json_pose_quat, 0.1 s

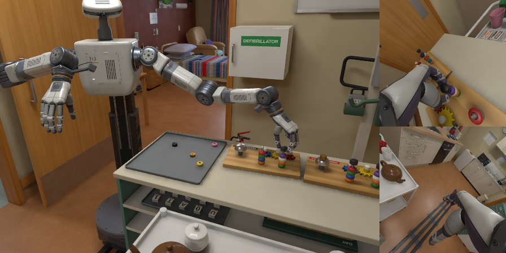R 624 21 298, 0 0 -100, 100 0 0, 96, tips 15 -12 123, 21 106 124, 4 106 125, -13 107 122, -28 104 102. L 449 821 116, 0 -1 -100, -65 -76 1, 26, tips 16 -26 124, 23 -68 126, 6 -66 126, -10 -42 56, -22 -42 51. Base. Camera 1474 484 640, -92 -4 -39, -4 100 -2
{"right": {"position": [0.624, 0.021, 0.298], "rotation": [0.000, 0.707, 0.707, 0.000], "gripper": 0.096, "thumb": [0.015, -0.012, 0.123], "index": [0.021, 0.106, 0.124], "middle": [0.004, 0.106, 0.125], "ring": [-0.013, 0.107, 0.122], "little": [-0.028, 0.104, 0.102]}, "left": {"position": [0.449, 0.821, 0.116], "rotation": [0.004, 0.938, -0.346, 0.002], "gripper": 0.026, "thumb": [0.016, -0.026, 0.124], "index": [0.023, -0.068, 0.126], "middle": [0.006, -0.066, 0.126], "ring": [-0.010, -0.042, 0.056], "little": [-0.022, -0.042, 0.051]}, "base": [0.000, 0.000, 0.000]}

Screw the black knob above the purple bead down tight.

{"left": {"position": [0.451, 0.820, 0.115], "rotation": [0.004, 0.991, -0.134, 0.002], "gripper": 0.028, "thumb": [0.017, -0.026, 0.124], "index": [0.023, -0.069, 0.126], "middle": [0.006, -0.067, 0.125]}}
